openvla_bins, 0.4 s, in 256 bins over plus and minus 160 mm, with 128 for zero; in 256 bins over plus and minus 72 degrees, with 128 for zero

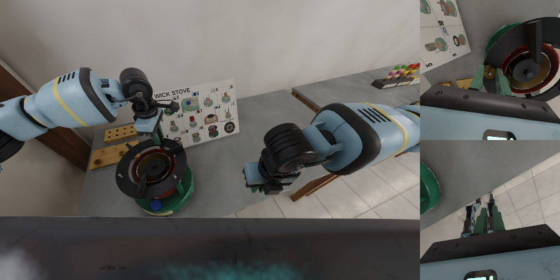R 143 145 421, -1 63 78, 100 -4 4, 12. L -190 -7 521, 0 64 77, -5 77 -64, 25. Base. Camera 619, 0 -64 -77

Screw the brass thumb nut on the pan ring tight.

128 128 128 128 128 128 28 128 128 128 128 178 190 36 128 128 128
